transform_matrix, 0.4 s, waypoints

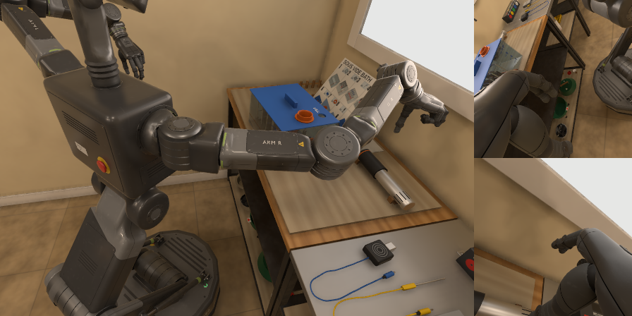R 593 -649 294, 17 -19 -97, 62 -74 26, 96, tips 15 -11 123, 23 103 125, 7 104 125, -10 40 66, -22 39 59. L 298 354 269, 0 0 -100, 9 100 0, 68, tips 15 -5 124, 24 -88 125, 6 -89 126, -10 -40 66, -22 -39 60. Base. Camera -276 -580 719, 62 43 -66, 59 -81 4
right matrix: 0.767 0.619 0.170 0.593 0.642 -0.742 -0.192 -0.649 0.007 0.256 -0.967 0.294; gripper: 0.096; thumb: 0.015 -0.011 0.123; index: 0.023 0.103 0.125; middle: 0.007 0.104 0.125; ring: -0.010 0.040 0.066; little: -0.022 0.039 0.059
left matrix: -0.996 0.088 0.002 0.298 0.088 0.996 -0.001 0.354 -0.002 -0.001 -1.000 0.269; gripper: 0.068; thumb: 0.015 -0.005 0.124; index: 0.024 -0.088 0.125; middle: 0.006 -0.089 0.126; ring: -0.010 -0.040 0.066; little: -0.022 -0.039 0.060
base: 0.000 0.000 0.000

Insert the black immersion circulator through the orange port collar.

right matrix: 0.767 0.619 0.170 0.593 0.642 -0.742 -0.193 -0.648 0.007 0.257 -0.966 0.294; index: 0.024 0.104 0.125; middle: 0.006 0.104 0.125; little: -0.021 0.039 0.059
left matrix: -0.996 0.089 -0.002 0.299 0.089 0.996 0.001 0.355 0.002 0.001 -1.000 0.268; index: 0.024 -0.089 0.125
base: -0.009 -0.023 0.112
